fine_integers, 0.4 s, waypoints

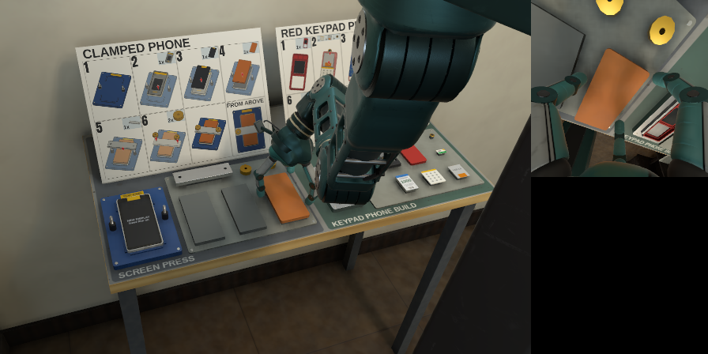R 405 -222 18, 0 0 -100, -39 -92 0, 107, tips 0 -62 153, 54 31 153, -53 31 152. Base. Camera -151 439 818, 51 -54 -67, -68 -73 7
40540,-22193,1783,30765,-6253,-56,10687,0,-6158,15271,5378,3105,15262,-5328,3076,15242,0,0,0

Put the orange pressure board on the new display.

40489,-22166,1065,30758,-6291,8,10673,0,-6158,15273,5367,3072,15263,-5184,3022,15239,0,1,1
